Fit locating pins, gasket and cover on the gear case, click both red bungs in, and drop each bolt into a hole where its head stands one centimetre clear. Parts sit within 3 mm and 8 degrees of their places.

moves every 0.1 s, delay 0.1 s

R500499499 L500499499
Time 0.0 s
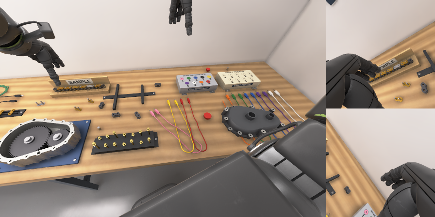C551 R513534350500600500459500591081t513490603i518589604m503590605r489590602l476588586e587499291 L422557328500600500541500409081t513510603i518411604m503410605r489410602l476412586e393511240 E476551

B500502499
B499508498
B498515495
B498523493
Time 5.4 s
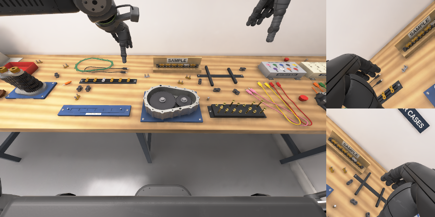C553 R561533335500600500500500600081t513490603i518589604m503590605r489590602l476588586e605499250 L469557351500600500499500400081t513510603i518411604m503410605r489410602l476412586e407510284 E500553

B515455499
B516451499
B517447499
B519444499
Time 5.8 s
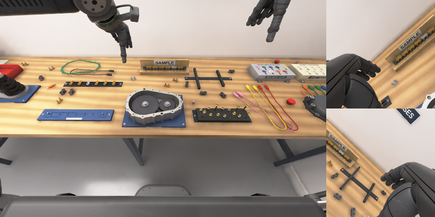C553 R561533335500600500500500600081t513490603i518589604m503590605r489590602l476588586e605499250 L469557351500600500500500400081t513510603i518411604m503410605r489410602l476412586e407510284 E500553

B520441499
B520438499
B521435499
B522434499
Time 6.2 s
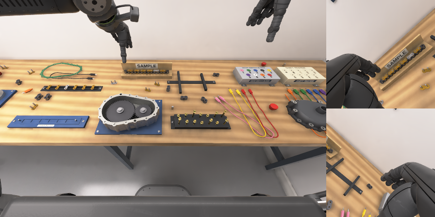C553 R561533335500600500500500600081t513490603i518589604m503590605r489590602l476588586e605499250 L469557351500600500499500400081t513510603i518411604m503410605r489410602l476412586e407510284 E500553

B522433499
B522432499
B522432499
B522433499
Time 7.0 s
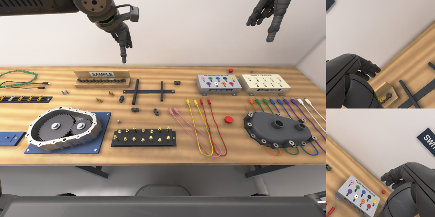C553 R561534335500600500500500600081t513490603i518589604m503590605r489590602l476588586e604499249 L469557351500600500500500400081t513510603i518411604m503410605r489410602l476412586e406510284 E500553

B519444499
B517447499
B516451499
B515455499
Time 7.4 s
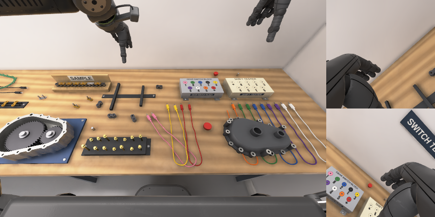C553 R561534335500600500500500600081t513490603i518589604m503590605r489590602l476588586e604499249 L469557351500600500500500400081t513510603i518411604m503410605r489410602l476412586e406510283 E500553

B513460499
B511466500
B509471500
B508476500
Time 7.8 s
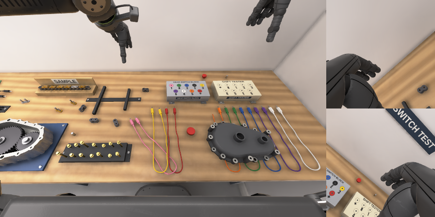C553 R561534335500600500500500600081t513490603i518589604m503590605r489590602l476588586e604499249 L469557351500600500500500400081t513510603i518411604m503410605r489410602l476412586e406510283 E500553

B506482500
B504488500
B502494500
hold
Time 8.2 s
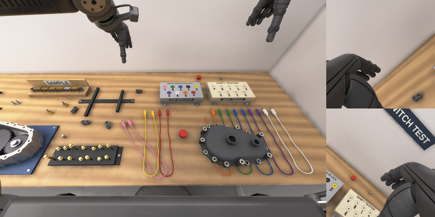C553 R561534335500600500500500600081t513490603i518589604m503590605r489590602l476588586e603499249 L469557351500600500500500400081t513510603i518411604m503410605r489410602l476412586e406510283 E500553

hold
hold
R504499500500501501500
R513498500501503502500
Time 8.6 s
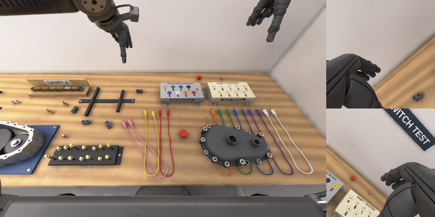C553 R561533335500600500501500600081t513490603i518589604m503590605r489590602l476588586e605499250 L469557351500600500500500400081t513510603i518411604m503410605r489410602l476412586e407510284 E500553

R525495500503506503500e508505490
R537493500505509505500e512509483
R549493499506511507500e517513479
R560495497507513509500e521520475
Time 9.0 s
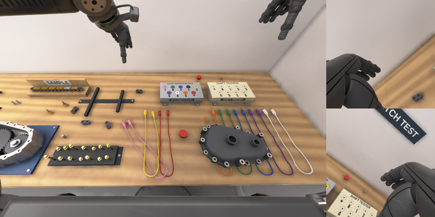C553 R573532335494600505510496599081t513490603i518589604m503590605r489590602l476588586e609502244 L469557351500600500499500400081t513510603i518411604m503410605r489410602l476412586e407510284 E500553

R570500496507515511500e524526473
R576508494507516513500e526533472
R578517493507516515500e527540474
R575529494506515517500e527548478
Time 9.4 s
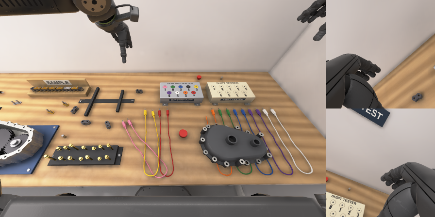C553 R598534334480597516530490595081t513490603i518589604m503590605r489590602l476588586e618514234 L469557351500600500499500400081t513510603i518411604m503410605r489410602l476412586e406510284 E500553

R567542497505514518500e526555485
R554554503504511519500e523559494
R539564510502508518500e519560503
R522571517498505517500e515561516
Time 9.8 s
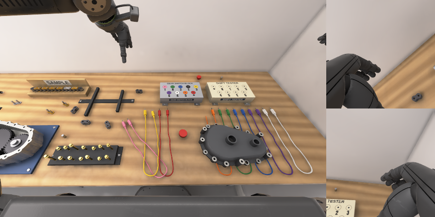C553 R618550336460588525545494589081t513490603i518589604m503590605r489590602l476588586e627534231 L469557352500600500499500400081t513510603i518411604m503410605r489410602l476412586e406510284 E500553

R503573525494503515500e511558529
R483571533492499511500
R465564539491495507500e498543550 Le501500501
R452554542491492502500e493532556
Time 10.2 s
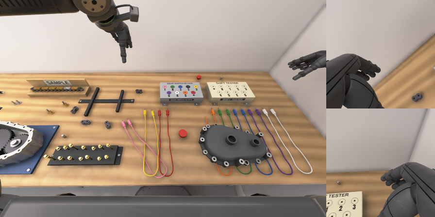C553 R616576346446582518544509589081t513490603i518589604m503590605r489590602l476588586e629553243 L469557352500600500500500400081t513510603i518411604m503410605r489410602l476412586e406510284 E500553

R443539544492490497500e488517561
R440528542493488491500e483503562
R443516539494488486500e480491559
R450505534496489482500e477480554 Le501499500
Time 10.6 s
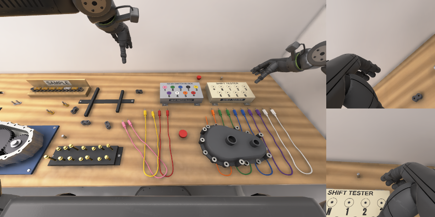C553 R596589361451587503532515593081t513490603i518589604m503590605r489590602l476588586e624557263 L469558351500600500500500400081t513510603i518411604m503410605r489410602l476412586e406510284 E500553

R460496530498491480500e476474546
R470489526499493479500e476469538
R480484522500495478500e476465531
R488480518502497479500e478465524
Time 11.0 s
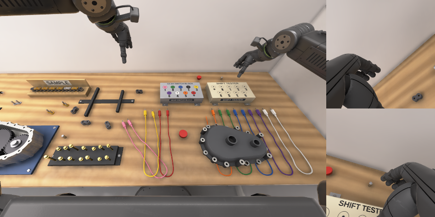C553 R585586371474597497526510596081t513490603i518589604m503590605r489590602l476588586e616546278 L469557351500600500500500400081t513510603i518411604m503410605r489410602l476412586e407510283 E500553

R494479514503498481500e480468519
R498479511503500484500e483473513
R501482508502500487500e486480510
R502487505501500490500e489485507
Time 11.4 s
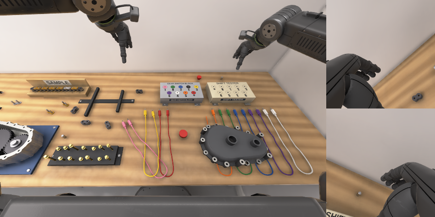C553 R585579376495600499526502596081t513490603i518589604m503590605r489590602l476588586e610536283 L469557351500600500500500400081t513510603i518411604m503410605r489410602l476412586e407510283 E500553

R501492502501500494500e494492504
hold
hold
hold
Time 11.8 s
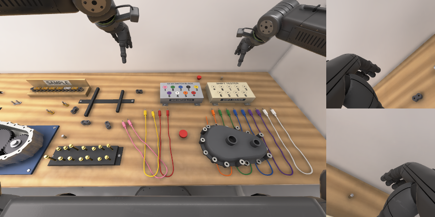C553 R585578377500600500526500596081t513490603i518589604m503590605r489590602l476588586e609534284 L469557351500600500500500400081t513510603i518411604m503410605r489410602l476412586e407510283 E500553

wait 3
R499498498
hold
hold
R500499498
hold
hold
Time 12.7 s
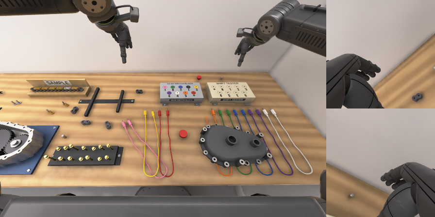C553 R585578376500600500526500596081t513490603i518589604m503590605r489590602l476588586e609534283 L469557351500600500500500400081t513510603i518411604m503410605r489410602l476412586e407510283 E500553

hold
Ri501500500r500495501l500499500
Rm501500500r500472498l501485506
Ri502500500m502500500r501448478l504459500
Rr502454460l506448479
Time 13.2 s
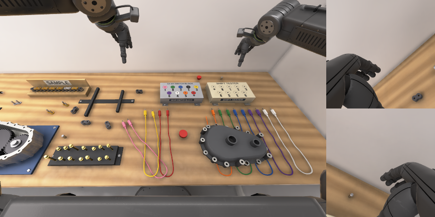C553 R585578376500600500526500596081t513490603i519589604m504590605r491559598l478569592e609534283 L469557351500600500500500400081t513510603i518411604m503410605r489410602l476412586e407510283 E500553

Rr501475459l504464462
Rr501494477l501486466
Rr501499493l500500484
Rr500500496l501500495
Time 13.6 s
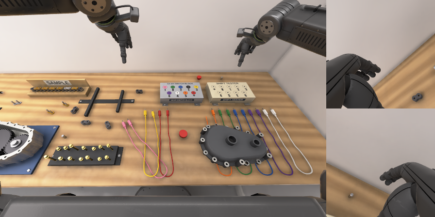C553 R585578376500600500526500596081t513489603i520589604m505590605r492533559l482532553e609534283 L469557351500600500500500400081t513510603i518411604m503410605r489410602l476412586e407510283 E500553

R499500500t500505501i500492501m500495500l501500497 L497499499500501500500
R499503502t500510501i500487501m500489500 L492499499500503500500
R499508506t500512501i500487500m500488500r500500499 L481498499500506500500
R499514510t500513500i500489500m500488500 L467498500500509500500
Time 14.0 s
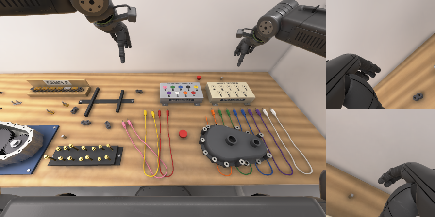C553 R585579378500600500526500596067t513499605i520576605m505580605r492534556l482533550e608535284 L467557351500600500496500400081t513510603i518411604m503410605r489410602l476412586e404511282 E500553

R499520514t500512500i500488500m500488500 L454499501500510500500
R499526516t500512500i500488500m500488500 L443501501500510500500
R499529516t500513500i500488500m500488500 L437504501500510500500
R499530515t500511500i500495500m500488500 L435506501500509500500e467528475
